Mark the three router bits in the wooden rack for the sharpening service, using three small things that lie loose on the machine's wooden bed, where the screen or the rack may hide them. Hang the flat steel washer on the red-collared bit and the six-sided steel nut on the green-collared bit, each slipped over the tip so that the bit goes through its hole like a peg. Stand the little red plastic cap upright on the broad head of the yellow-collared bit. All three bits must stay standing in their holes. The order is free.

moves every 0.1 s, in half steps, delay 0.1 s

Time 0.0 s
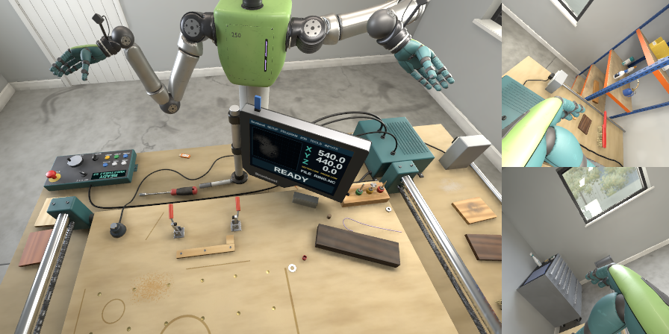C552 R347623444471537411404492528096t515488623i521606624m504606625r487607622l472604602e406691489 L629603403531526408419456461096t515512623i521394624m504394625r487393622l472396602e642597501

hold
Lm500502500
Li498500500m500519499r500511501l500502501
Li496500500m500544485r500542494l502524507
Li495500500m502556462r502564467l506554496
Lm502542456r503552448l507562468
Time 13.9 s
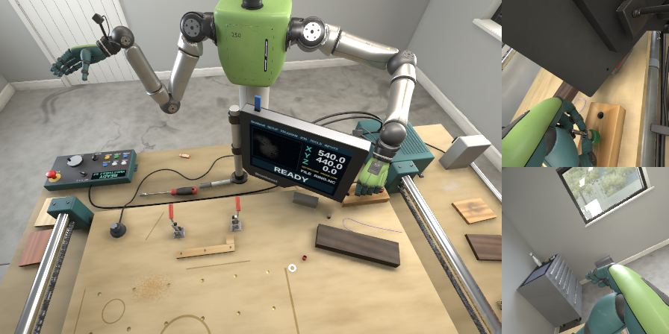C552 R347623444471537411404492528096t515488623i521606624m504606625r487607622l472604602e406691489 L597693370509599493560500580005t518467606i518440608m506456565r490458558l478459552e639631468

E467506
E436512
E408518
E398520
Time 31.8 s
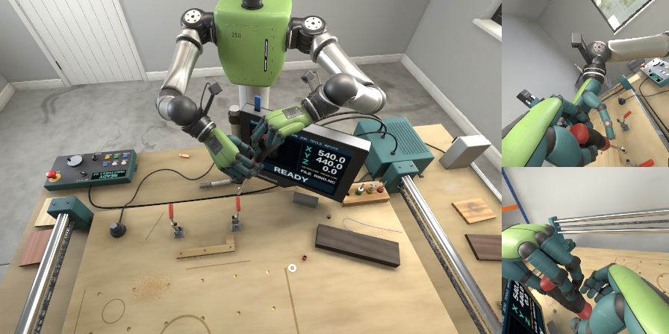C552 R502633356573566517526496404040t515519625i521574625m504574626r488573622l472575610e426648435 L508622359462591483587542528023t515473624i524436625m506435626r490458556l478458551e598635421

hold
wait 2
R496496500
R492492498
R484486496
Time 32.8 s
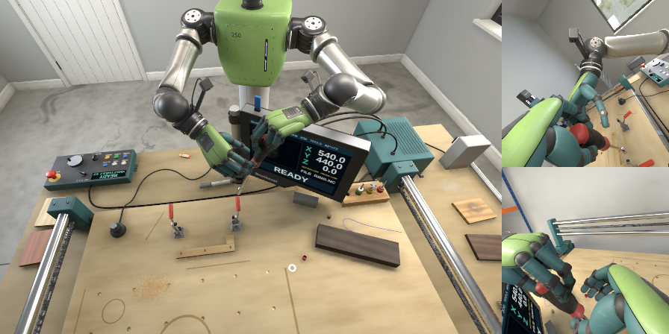C552 R495628355573566517526496404040t515519625i521575625m504574626r488575622l473576610e422645435 L508622359461591483587542528023t515473624i524436625m506435626r490458556l478458551e598635421

R434486506
R436492508
R444498508
R462500506
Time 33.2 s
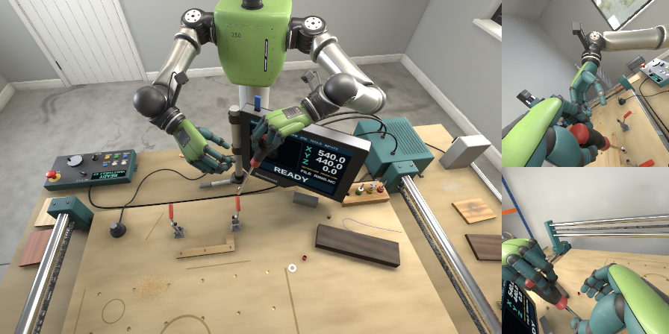C552 R481626357573566517526496404040t515519625i521575625m504574626r488575622l473576610e415645438 L508622359461591483587542528023t515473624i524436625m506435626r490458556l478458551e598635421

R476500504
hold
hold
R500500500
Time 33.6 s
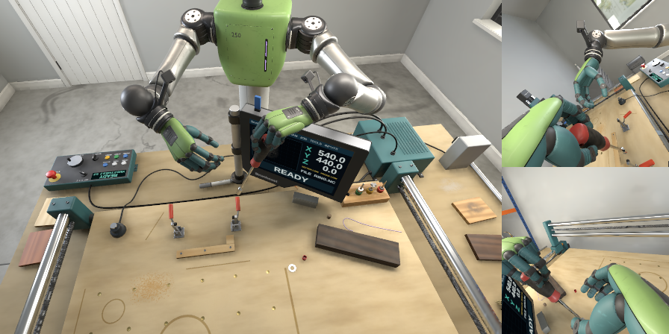C552 R477626357573566517526496404040t515519625i521575625m504574626r488575622l473576610e414645439 L508622359462591483587542528023t515473624i524436625m506435626r490458556l478458551e598635421

hold
hold
Le514480504
Le528460508
Le530452510
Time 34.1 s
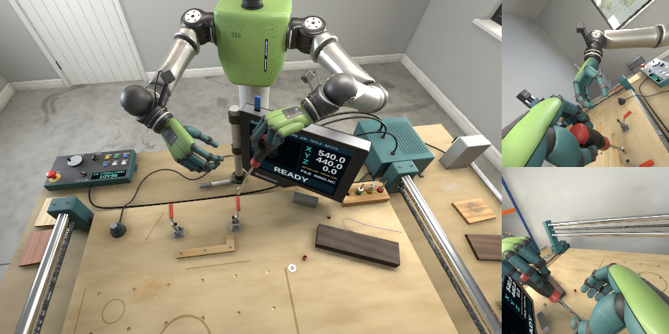C552 R477626357573566517526496404040t515519625i521575625m504574626r488575622l473576610e414645439 L508622359462591483587542528023t515473624i524436625m506435626r490458556l478458551e601631422

Le528450510
Le524450510
Le522452510
Le518452510
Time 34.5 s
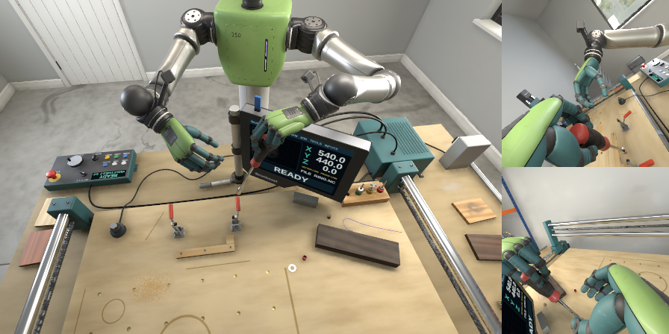C552 R477626357573566517526496404040t515519625i521575625m504574626r488575622l473576610e414645439 L508622359462591483587542528023t515473624i524436625m506435626r490458556l478458551e606620424

Le516454510
Le512454510
L502498500e510460510
Le506478506
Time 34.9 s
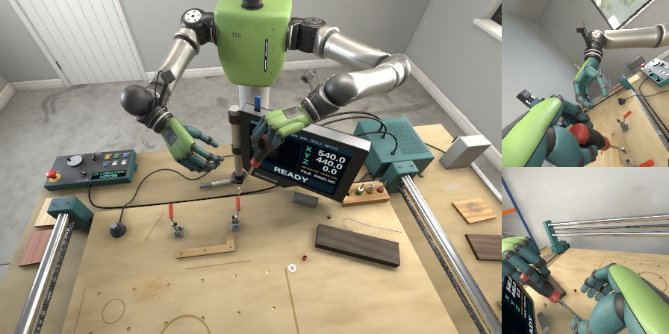C552 R477626357573566517526496404040t515519625i521575625m504574626r488575622l473576610e414645439 L508622359461591483587542528023t515473624i524436625m506435626r490458556l478458551e609611426

hold
Lt501479493i498512496m500512494r500499500
L500500500
hold
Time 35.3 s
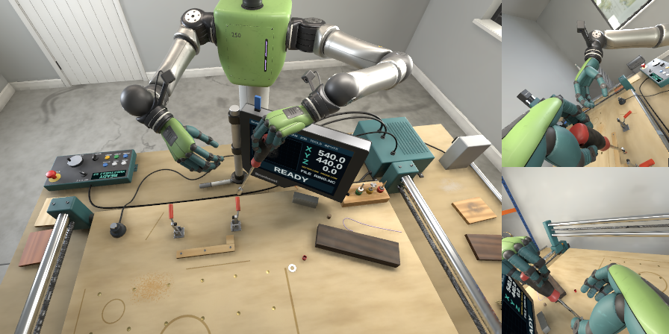C552 R477626357573566517526496404040t515519625i521575625m504574626r488575622l473576610e414645439 L509622359461591483586542528023t515474624i523436625m507436625r490457556l478458551e609610426

L502500496
L508502492502498502500
L520504482504496504500
L534508468508492506500
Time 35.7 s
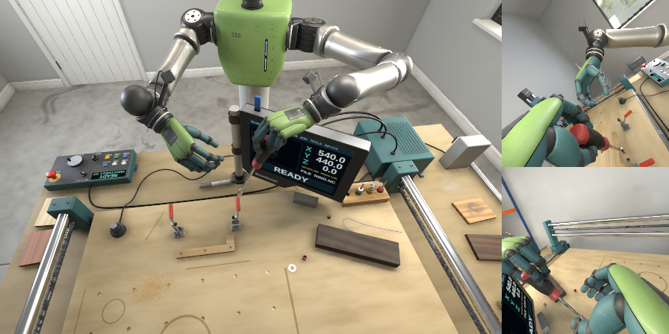C552 R477626357573566517526496404040t515519625i521575625m504574626r488575622l473576610e414645439 L511623357460590484586543530023t515474624i523436625m507436625r490457556l478458551e609611426

L544512456512488508500
L556516444514486510500
L566520438516484512500
L570524434518482514500
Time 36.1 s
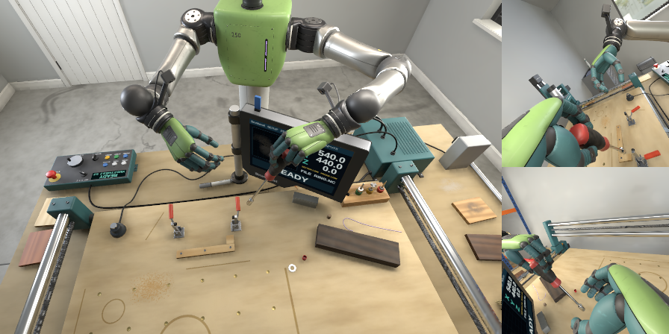C552 R477626357573566517526496404040t515519625i521575625m504574626r488575622l473576610e414645439 L522626346455589489579545543023t515474624i523436625m507436625r490457556l478458551e609614426

L570524436518482514500
L572526434518482514500
L570528438518482514500
L570534440518482516500
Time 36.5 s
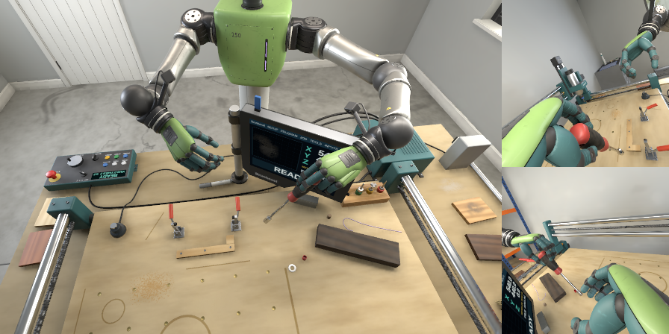C552 R477626357573566517526496404040t515519625i521575625m504574626r488575622l473576610e414645439 L537632332447585495567546559023t515474624i523436625m507436625r490457556l478458551e607619424

L570540442516482518500
L568546446514482518500
L562554454514480518500
L558566462512478518500
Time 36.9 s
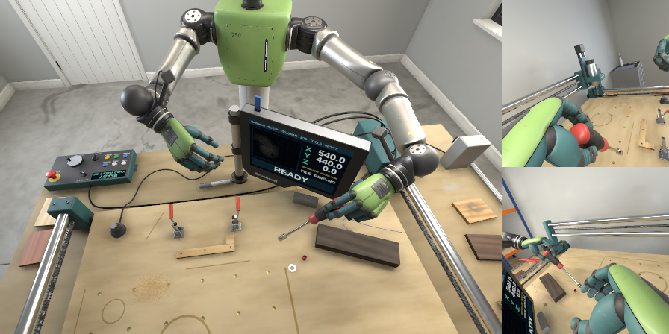C552 R477626357573566517526496404040t515519625i521575625m504574626r488575622l473576610e414645439 L552641321436577497552546572023t515474624i523436625m507436625r490457556l478458551e601624421

L550576472508478520500
L538580482504478520500
L528580492504480518500t503478494i499510497m499511496
L522572498502482514500
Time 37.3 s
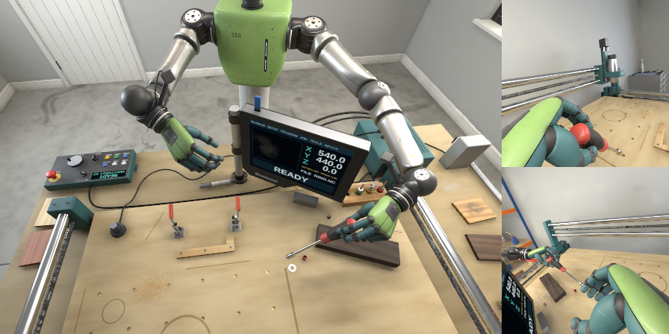C552 R477626357573566517526496404040t515519625i521575625m504574626r488575622l473576610e414645439 L560658316427567489533548581023t515474624i523436625m507436625r490457556l478458551e601635422

L514558500500484512500
L506538502500488508500
L502520502500494504500
hold
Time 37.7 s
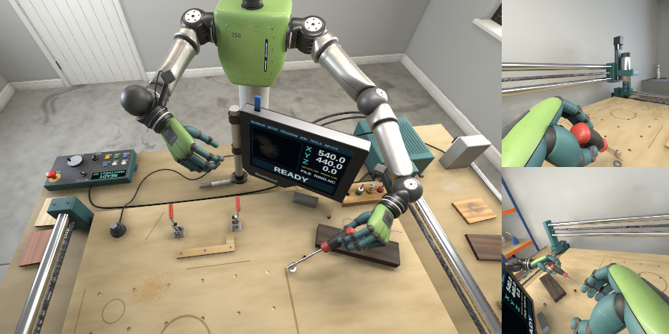C552 R477626357573566517526496404040t515519625i521575625m504574626r488575622l473576610e414645439 L562667316424563483522550584023t515474624i524436625m506436625r490457556l478458551e603642426

hold
hold
hold
L500502502
